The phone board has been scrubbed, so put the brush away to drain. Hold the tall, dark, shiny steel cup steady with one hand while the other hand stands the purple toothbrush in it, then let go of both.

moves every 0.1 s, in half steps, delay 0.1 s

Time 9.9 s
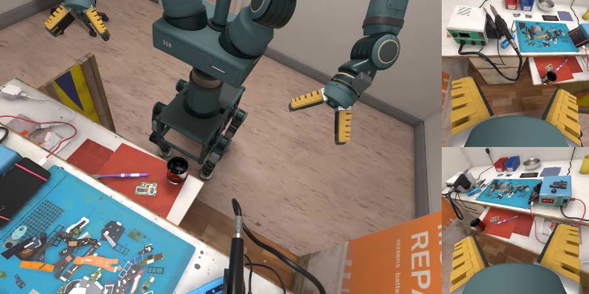C555 R428607395506548412400508497087e432508474 L572594333452566442422498563087e589503421

hold
R505506492502504499500 L494508500500502500500
R514514475504508499500 L483520500499506503500
R528526455507514495500 L470536498498510505500
R539536439509518495500 L459548498498514507500
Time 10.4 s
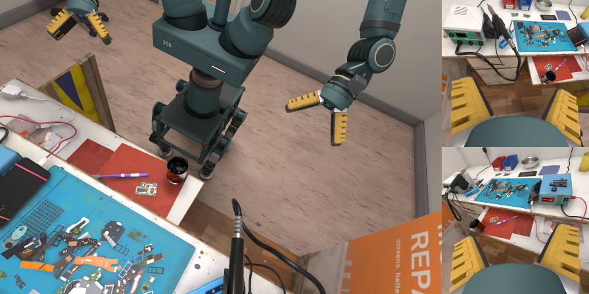C555 R430609391504549413400509501087e432508472 L570596333450565443424498565087e589504420

R539536443509518495500 L461546499498514505500
R527526458507516495500 L472534500497512503500
R519520472505514496500 L480524503499508503500
R518518474505512496500e526504450 L482522502500508504500
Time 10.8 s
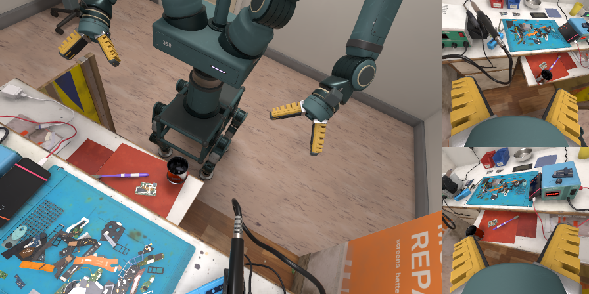C555 R437615381495554416402512514087e433511457 L562605333442562447430497572087e590507411

R517520472506510498500e550498439 L480524499500508504500
R519518472506510498500e580494428 L482524498499506503500
R519520472505510496500e610496417 L481524501499508503500
R519520470505512496500e628504414 L479524501499508503500
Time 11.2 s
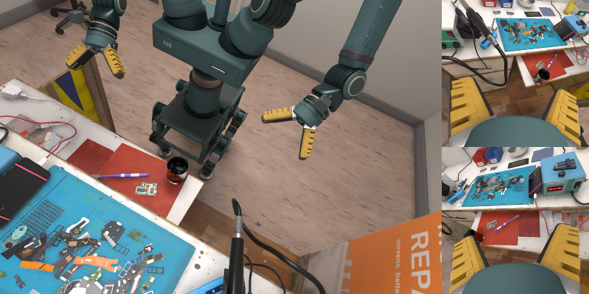C555 R441619375491557419403514521087e443512445 L559610333438561450434495575087e591510405

R520522467506514498500e637514420 L478528499500510504500
R521520465506514498500e642524428 L477528500498510505500
R522522466508514497494e637534439 L477528500498510505500
R526530456509520495500e657552440 L467536502498512505500
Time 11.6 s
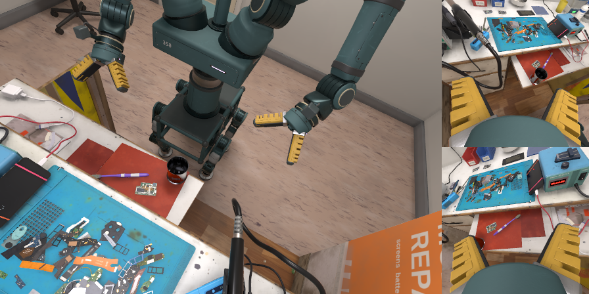C555 R444624369485561422406515530087e469514429 L554615333433558453439494579087e592514399

R534540443511526494500e669574444 L458550501498518505500
R540548434512530493500e652584456 L453562500496522508500
R538552435514532491500e612578467 L447564500495524510500
R535554440515536490481e571566474 L442564504496526512500
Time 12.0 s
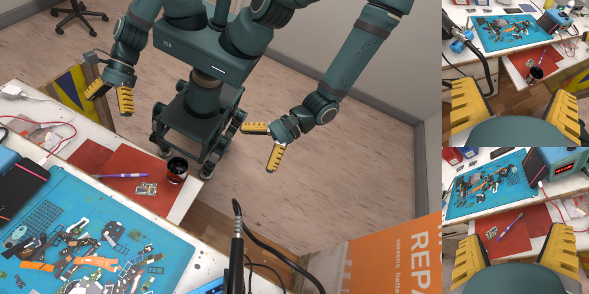C555 R450631358476567429412516545082e501527418 L547624332426555460449494586087e592522389

R532554443517536489500e540554477 L444566504495528510500
R529552447517534489484e516546475 L448566502495528510500
R524550450515534490500e494540472 L448562502496528512500
R518546457515534490489 L450556504496526512500
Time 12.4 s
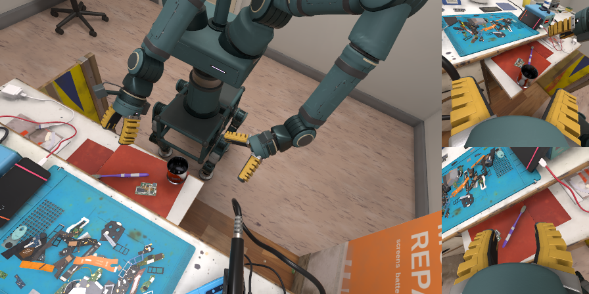C555 R458643345465577447430515569055e511539412 L534639333415546476469493595087e592537374

R515548460515536490500 L453556505495528510500
R511544466515534490492e449530466 L458550503495528510500
R509544471515534490500e438530465 L459548505495528510500
R502540476515534490495e432534466 L462546506496528512500
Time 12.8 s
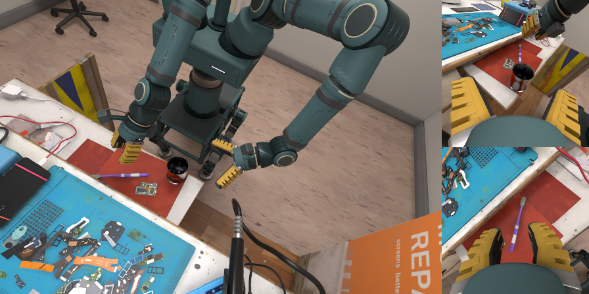C555 R461652337459585466450511586041e504546406 L524650334408538493490495599087e588552365

R499542481515532490500e435540469 L463542505496526512500
R498538484513532489500e436542472 L470538505495526510500
R494532489512530491500e442540477 L474532503496524508500
R493526494510524492500e453534483 L480526503496520508500
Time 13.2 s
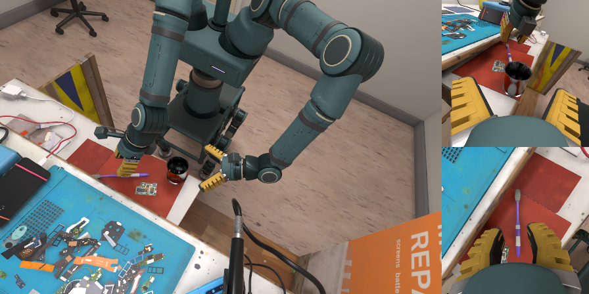C555 R461660333459590482470505595038e491554399 L518658335405531507507498600087e583565358

R495518498509516495500e464526490 L486516503498514505500
R496512500505510496500 L492510503499508503500
hold
hold
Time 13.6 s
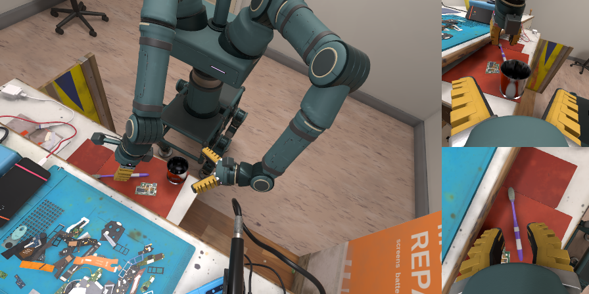C555 R460664333461592493483500599038e483560396 L514662335406528517518500598087e579571356

hold
R491504503494500496495 L490508502
R481510505488500492500e469486503 L480514503
R474520503484498487500e454490502 L470520507
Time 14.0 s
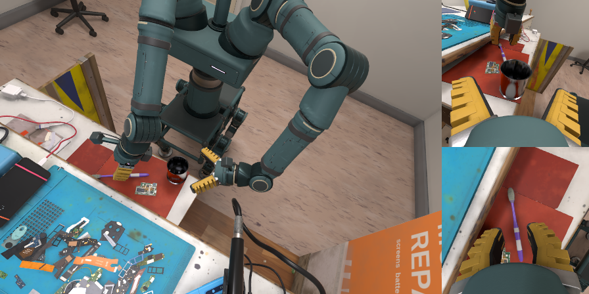C555 R459665333463593491483503599038e482560397 L513663335406528518518500598087e579572356

R475530501481498484484e449498502 L466524506
R480542497485498488500e454516498 L462526508
R485544493492500495500e463532492 L462520506
R486538492e479536491 L466516506
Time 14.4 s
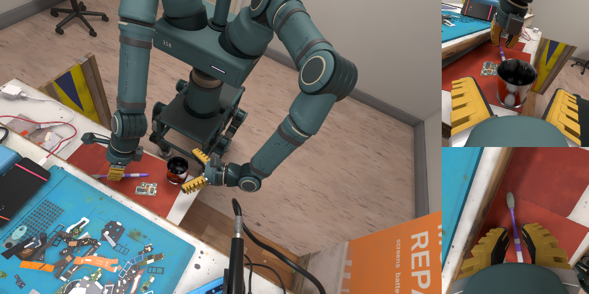C555 R454671333471594481483515597022e473560397 L506668337406528518518500598087e576577355

R489532493e491532493 L474512503
R493520494e496522495 L482506502
R497514497e497514497 L488504502
Re499508498
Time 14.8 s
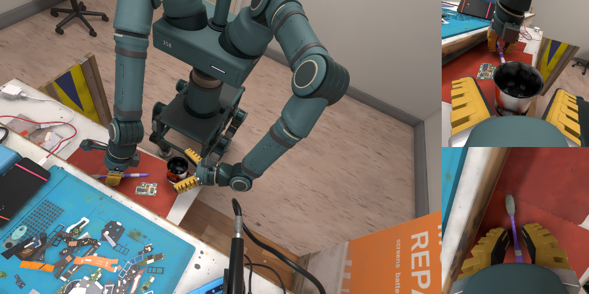C555 R452677332472594480483515597022e470566395 L501670337406528518518500598087e572579354

hold
R497510499500500500478 L499500498500500500469
hold
hold
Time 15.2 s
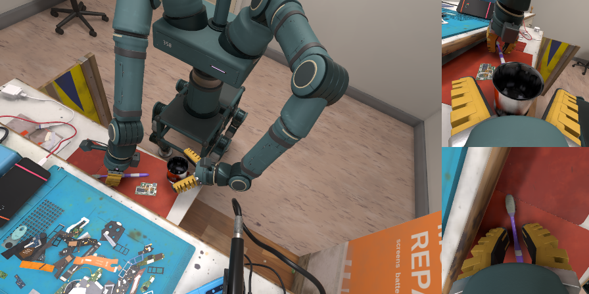C555 R452677331472594481484515597023e469566395 L500670338406528517518500598087e572580354

hold
R498508494
hold
hold
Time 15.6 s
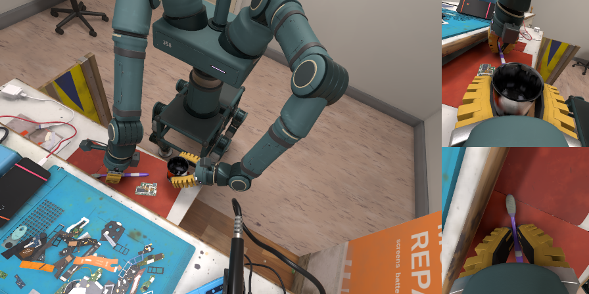C555 R452677332472594481483515598007e469566395 L500670338406528517518500598060e572580354

hold
L500502500500500500493
L500502500500500500504
hold
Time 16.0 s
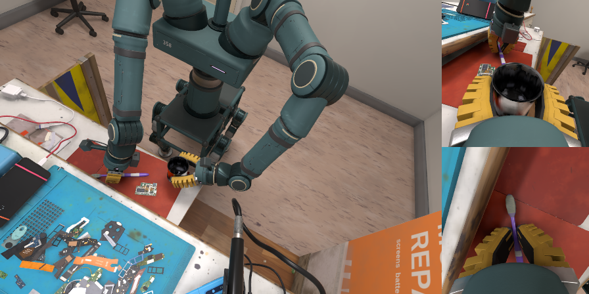C555 R452677332472594481483515597007e469566395 L500670338406528517518500598060e572580354

hold
hold
hold
hold
hold
